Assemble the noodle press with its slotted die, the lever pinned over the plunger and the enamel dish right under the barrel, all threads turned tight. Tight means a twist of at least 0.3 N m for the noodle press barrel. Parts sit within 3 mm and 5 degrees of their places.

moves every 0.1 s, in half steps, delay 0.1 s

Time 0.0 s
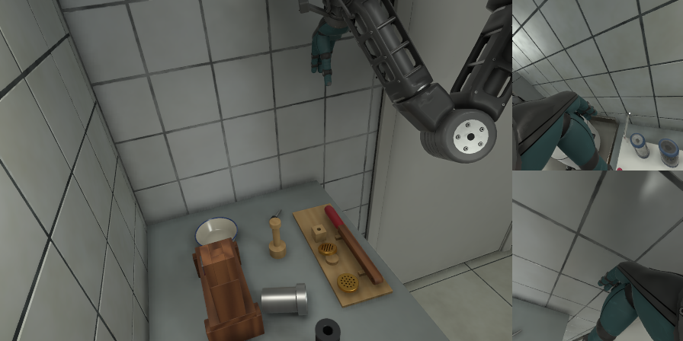C534 R532563442495600496494504600096t515488623i521606624m504606625r487607622e586581387 L534552214487599503553504585096t515512623i521394624m504394625r487393622e636542225

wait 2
R498498504503502500500
R498494510510504502500
R496490517515504502500
R496486522521506503500
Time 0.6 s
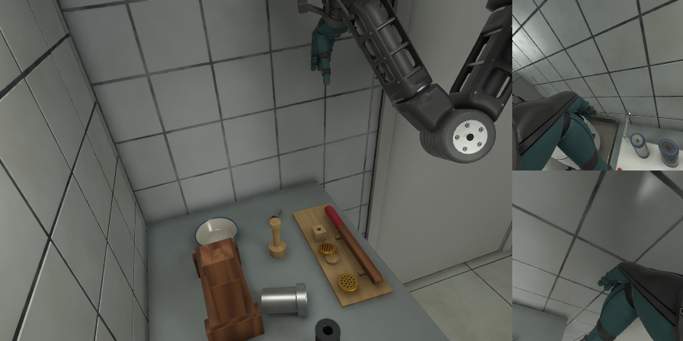C534 R532562444495600500496499600096t515488623i521606624m504606625r487607622e586582388 L534551214487599503553504585096t515512623i521394624m504394625r487393622e636542225

R493480525528508505500e508516530
R491474529534510508500e512520540
R488466529540508510500e514522543
R487460528547508511500e518522548
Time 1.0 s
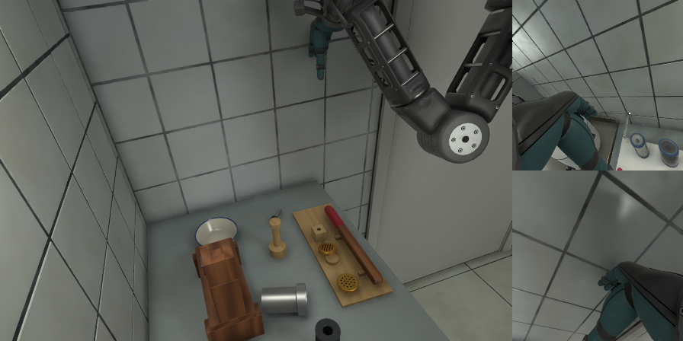C534 R530557450491597522502478598096t515488623i521606624m504606625r487607622e588585394 L534551214487599503553504585096t515512623i521394624m504394625r487393622e636542225

R484454522554506513500e521524554
R479446516559502515500e525524561
R476440503564496518500e527522567
R472438487568490520500e532520573
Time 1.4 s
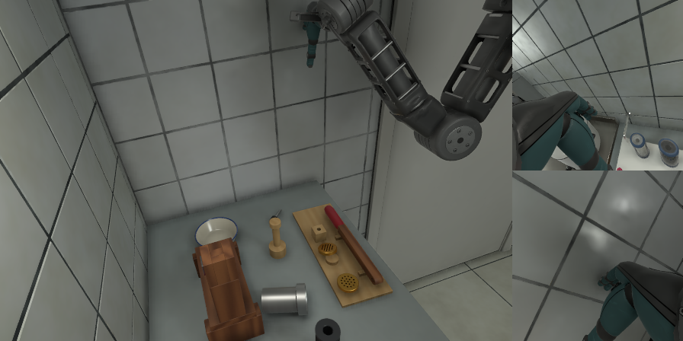C534 R526545456483579558509442581096t515488623i521606624m504606625r487607622e592589405 L534551214487599503553504585096t515512623i521394624m504394625r487393622e636542225

R468442467573484519500e538518579
R464448441578476519500
R461460414580466518500
R463480386580454515500
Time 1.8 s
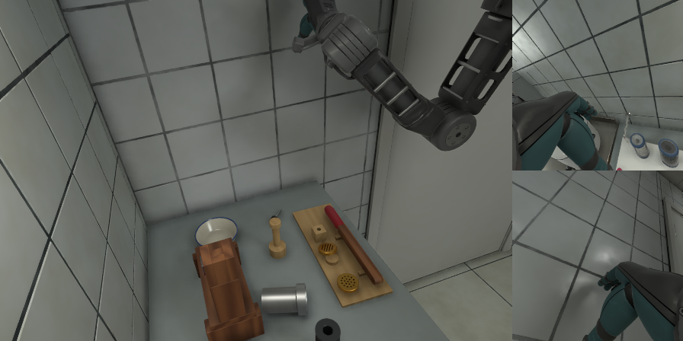C534 R518532447464535587511409541096t515488623i521606624m504606625r487607622e599593421 L534551214487599503553504585096t515512623i521394624m504394625r487393622e636542225

R469508359582444511500
R481546336581432504500e553484603
R499590317580422494500e553476603
R522634307577412485500e549466604
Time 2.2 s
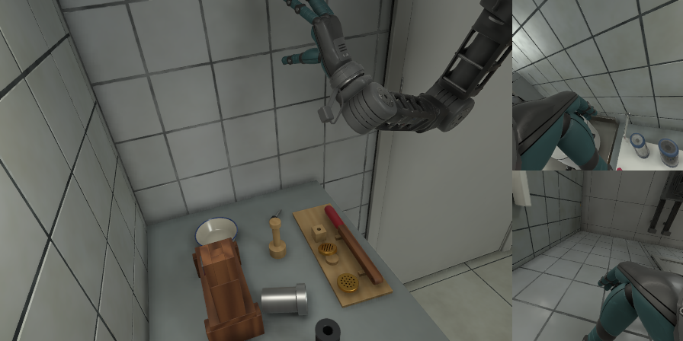C534 R512534415428484568511401489096t515488623i521606624m504606625r487607622e609592441 L534551214487599504553504585096t515512623i521394624m504394625r487393622e636542225

R543664316570404473500e542458599
R543656353553406464500e528458580
R522618395534420460500e511466555
R496576429518436457500e496476535
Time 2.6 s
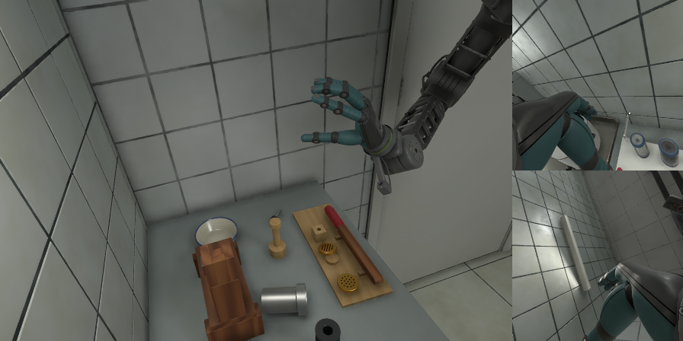C534 R518565378401485501512413453096t515488623i521606624m504606625r488607622e617584460 L534552214488599504553504585096t515512623i521394624m504394625r487393622e636542225

R480550451510446454500e490484522
R480538465507454451500e489486518
R483536475505460448500e489488515
R488536481505464445500e488488513
